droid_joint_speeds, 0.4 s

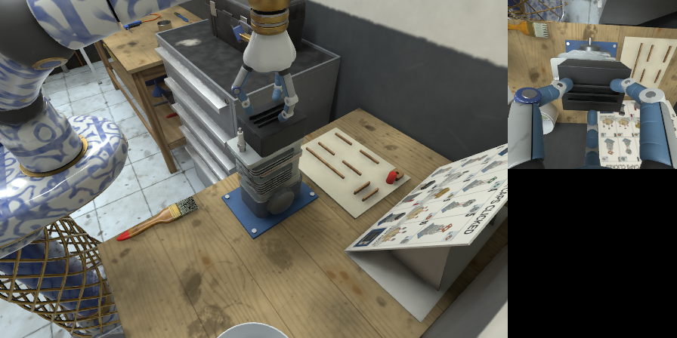R joints 71 56 77 63 -54 95 16, 494 -345 300, 0 1 -100, 89 -45 0, 63, tips 0 -41 147, 33 20 146, -34 19 147. Torso joints 577. Base. Camera 215 -724 622, 35 58 -73, 83 -56 -4

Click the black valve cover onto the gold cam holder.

[0.00, 0.01, -0.04, 0.04, 0.01, -0.06, 0.10, 0.52, 0.000, 0.000, 0.000, 0.000, 0.000, 0.000, 0.000, 0.000, 0.000, 0.000, 0.000, 0.000, 0.000]
